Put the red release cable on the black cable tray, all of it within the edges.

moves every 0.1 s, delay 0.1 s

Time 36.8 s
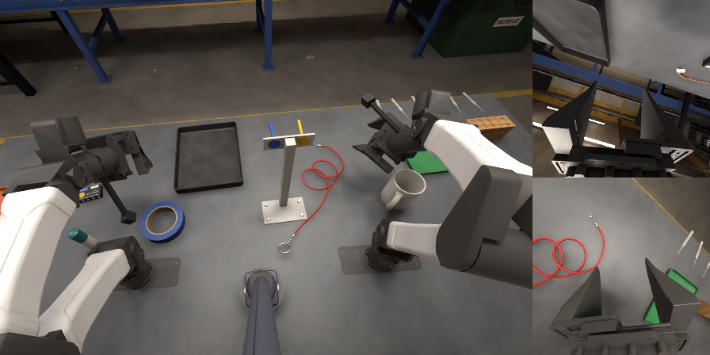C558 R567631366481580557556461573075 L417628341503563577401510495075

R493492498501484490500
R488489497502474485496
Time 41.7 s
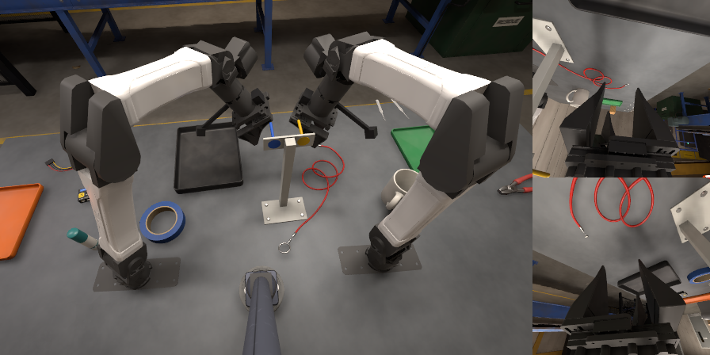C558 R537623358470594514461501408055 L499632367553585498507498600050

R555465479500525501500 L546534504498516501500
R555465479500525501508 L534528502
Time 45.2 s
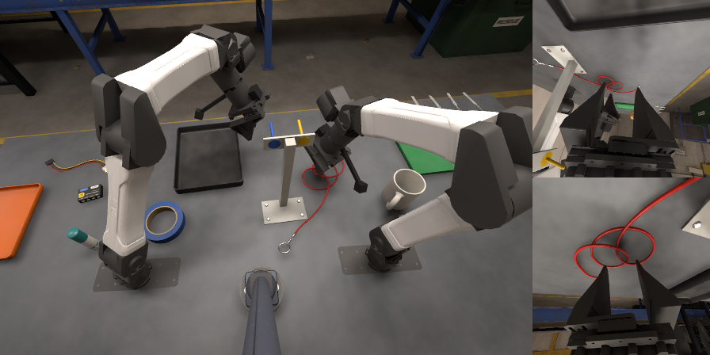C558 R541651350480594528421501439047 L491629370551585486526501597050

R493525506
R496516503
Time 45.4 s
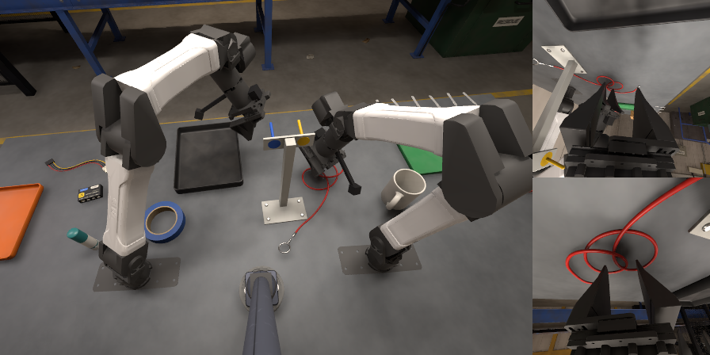C558 R540656352479594528421500439047 L491629370551585486526501597050

R498509501499500500500
R499507500499500500460
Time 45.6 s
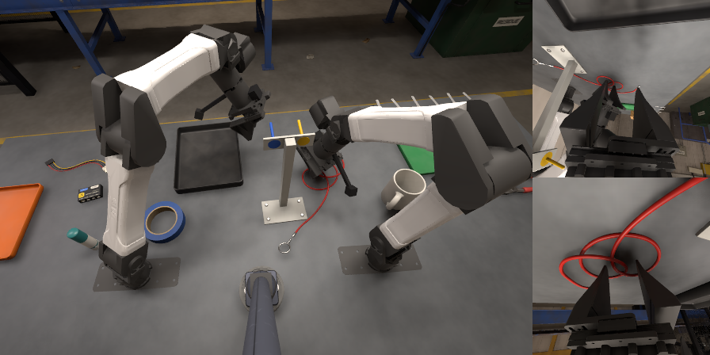C558 R540657352479594528421500439047 L491629370551585486526501597050

R499507500499500500460
R501506502500501498466
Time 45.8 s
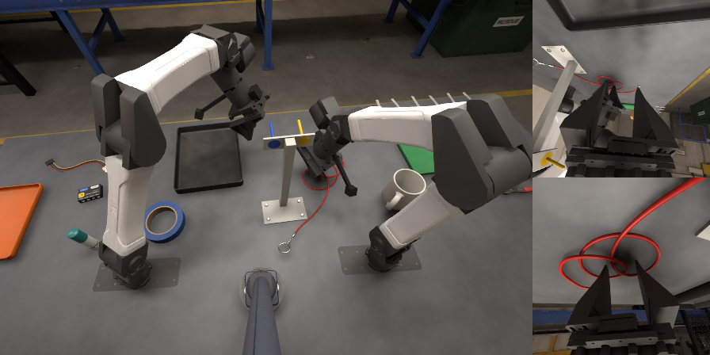C558 R539657352477594527421498439022 L491629370551585486526501597050

hold
R503506501500501498500
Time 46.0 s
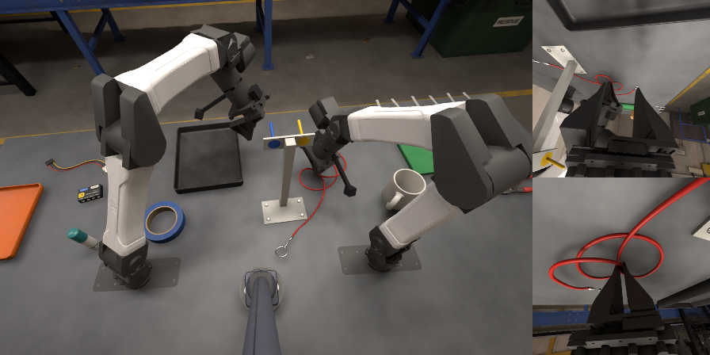C558 R539657352477594527421499439006 L491629370551585486526501597050

hold
hold
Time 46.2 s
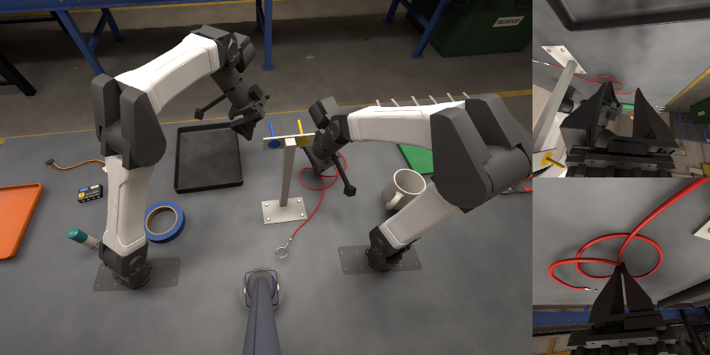C558 R539657352477594527421499439006 L491629370551585486526501597050

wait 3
R498496506
R494488511500499498500
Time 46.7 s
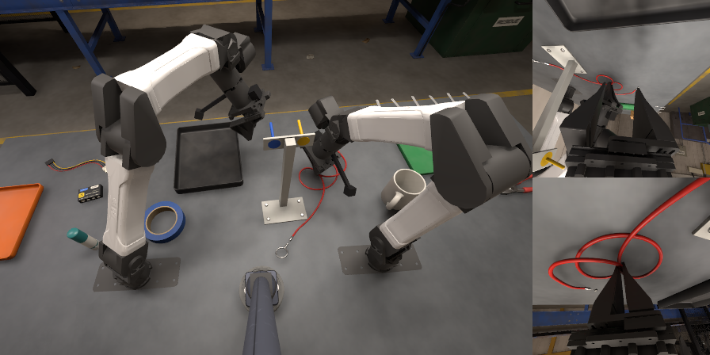C558 R539657352478594527421499439006 L491629370551585486526501597050

R491485515501494499500
R489487517502488500500
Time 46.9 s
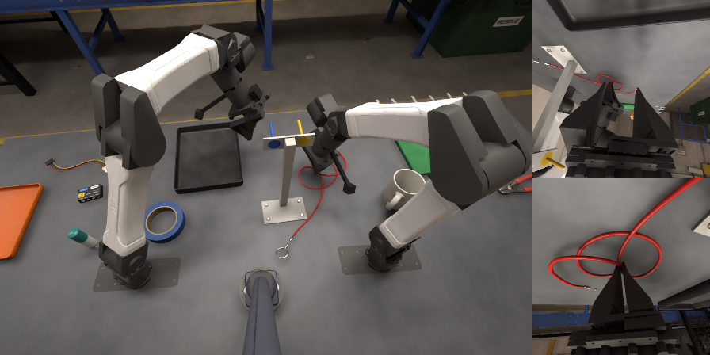C558 R537655354478594525422499438006 L491629370551585486526501597050

R489492517502482500500
R489496516502479500500
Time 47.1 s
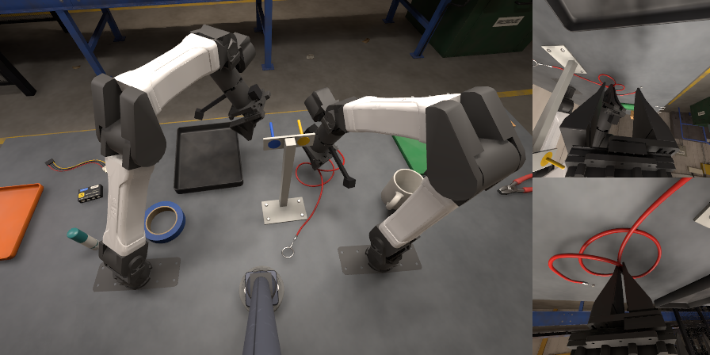C558 R536654356476594524428499431005 L491629370551585486526501597050

R489499514501478500500
R489500513501477500500
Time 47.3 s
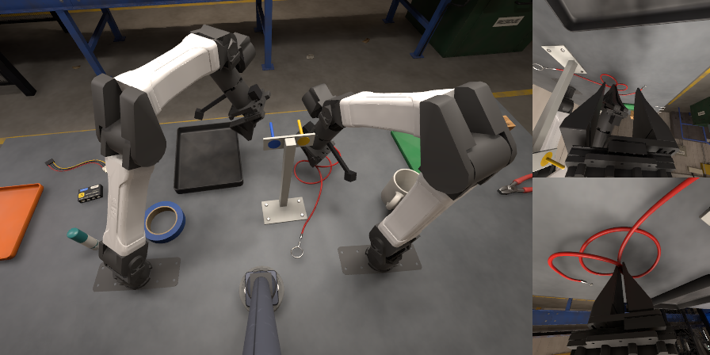C558 R534654358474594521437500422006 L491629370551585486526501597050

R489500513501477500500
R490500513501477500500
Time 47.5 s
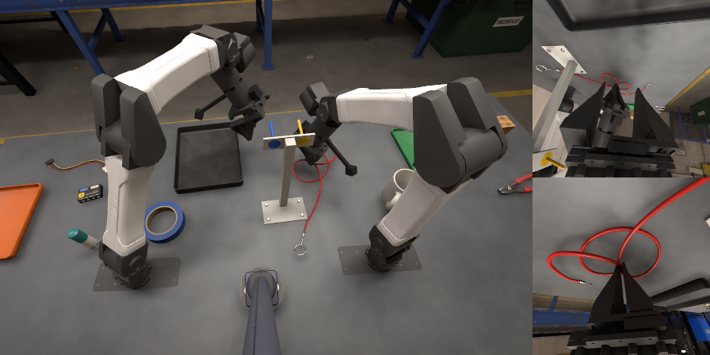C558 R533654360471594517447499415006 L491629370551585486526501597050

R490500513501478500500
R490501513501479500500
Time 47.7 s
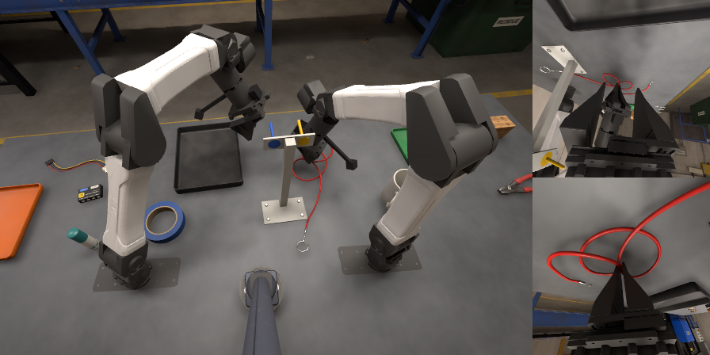C558 R532654362469594513458499409006 L491629370551585486526501597050

R490504514501485500500
R490507516501491500530
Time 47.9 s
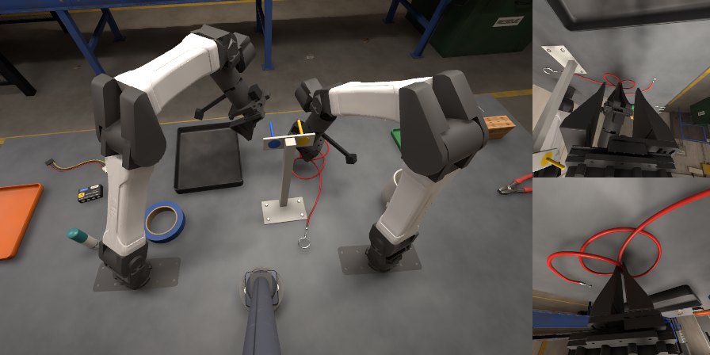C558 R530655364468594510467499405006 L491629370551585486526501597050

R492506512
hold
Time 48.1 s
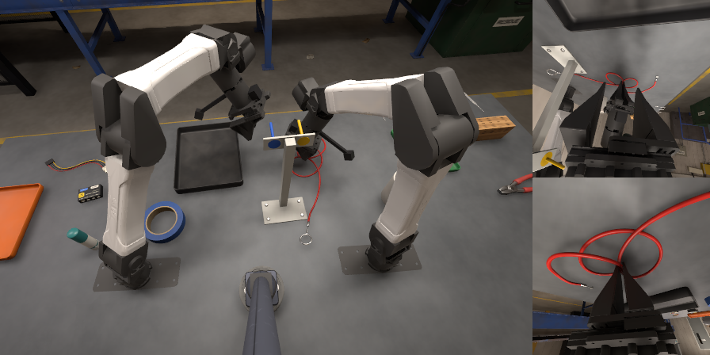C558 R529656366468594510470500405030 L491629370551585486526501597050

hold
hold
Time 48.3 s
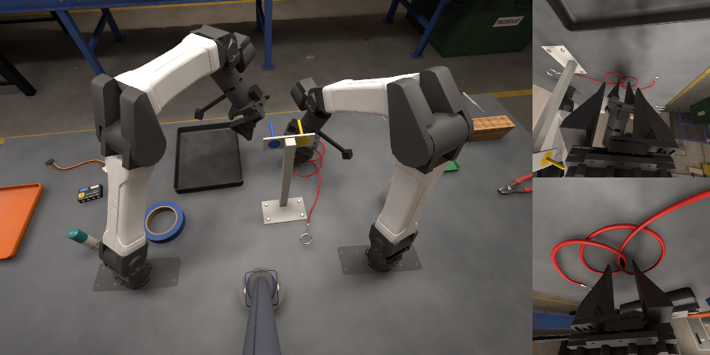C558 R529656366468594510470500405036 L491629370551585486526501597050

hold
R498498503
R500489503
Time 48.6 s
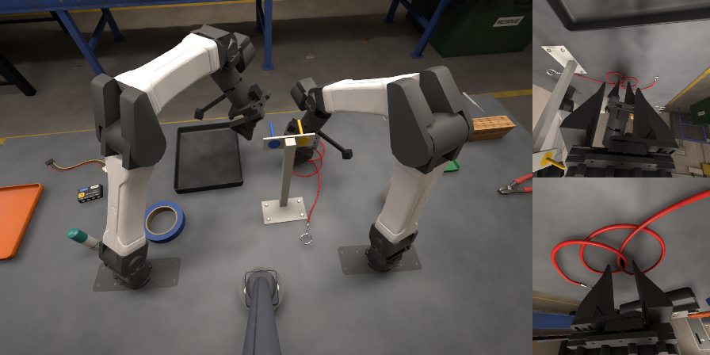C558 R529656366468594510470500405036 L491629370551585486526501597050

R504478501 L500496499
R510466496 L506494500
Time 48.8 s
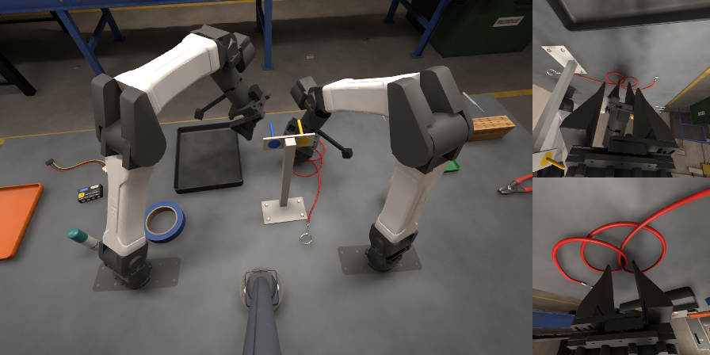C558 R529654367468594510470500405036 L491629370551585486526501597050

R517457493501501501510 L514492501501499498500
R526454490501508501500 L529497503501499496500
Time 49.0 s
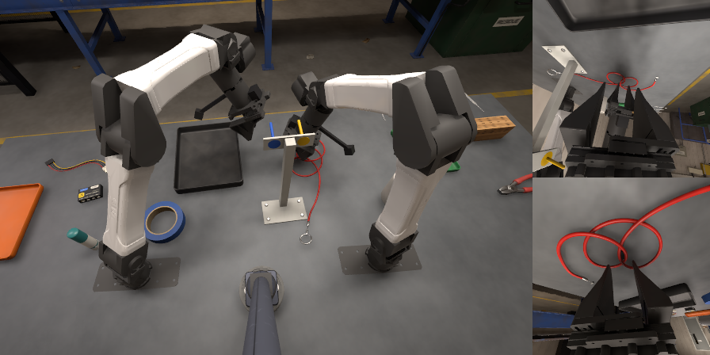C558 R531649366468594509471500404036 L492628370551585486526501597050

R534457487501516501517 L542507501499499495500
R544461483501522501500 L548519500498499494500
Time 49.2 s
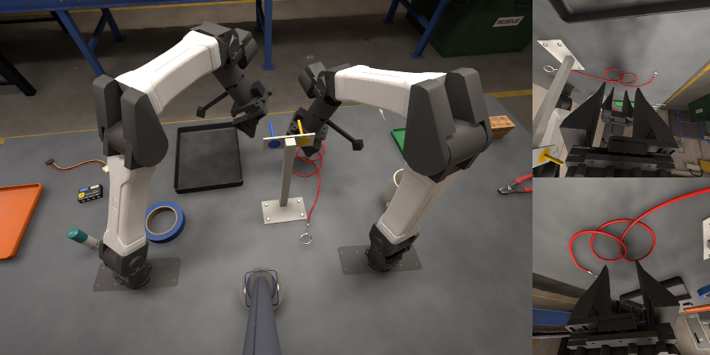C558 R534643365468594511468500405046 L495627370552584488525499597050

R550464482501525501509 L547527499498499493500
R554466480500526501500 L544532499499499492500
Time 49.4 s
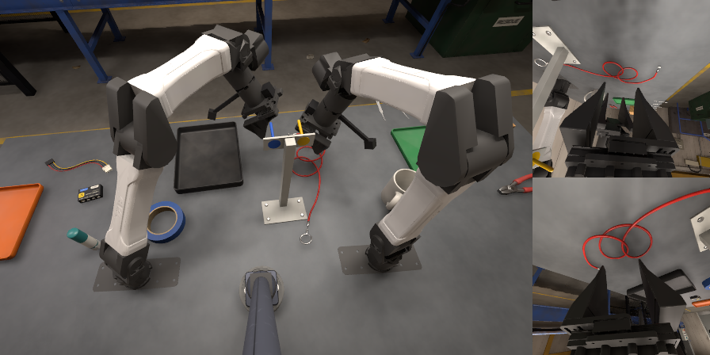C558 R543635362470594517454501411063 L505631370556582487524499597050

R553468479499526500508 L541534498499500493500
R550470479499525500500 L534532497498500495500
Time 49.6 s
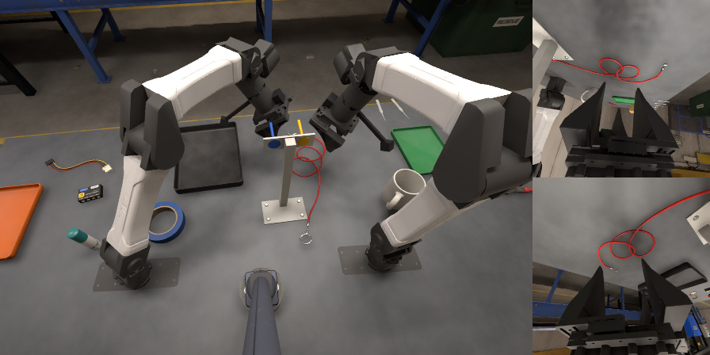C558 R552629359472594522441501420071 L512636370560579487523498597050

R546472480499523500503 L526526497
R536476485500518500500 L515518498
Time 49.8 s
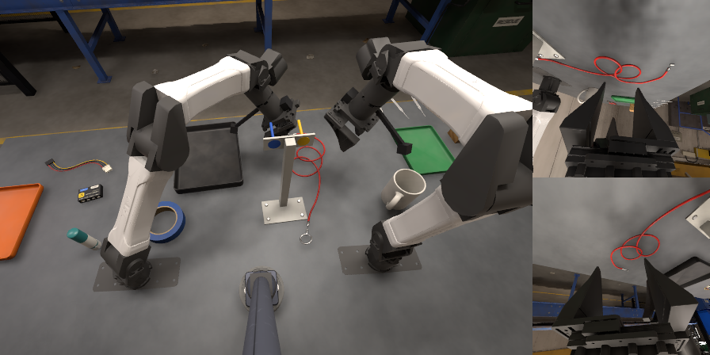C558 R560624355476594524429500429075 L518641370562577487523498597050

R526482490501513500500 L508510498
R515489494
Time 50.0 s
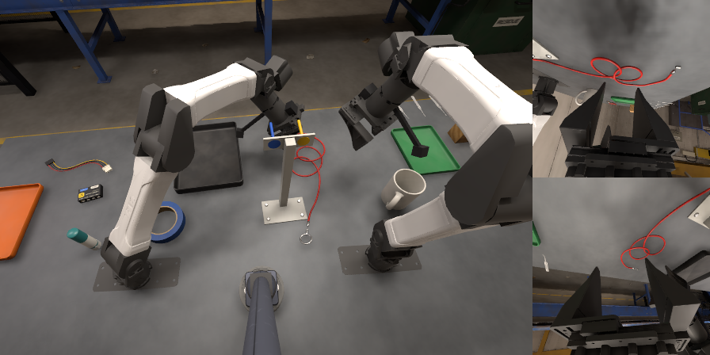C558 R566620352478594527423500437075 L520643369562577486523499597050

R507494497 L503502499
hold
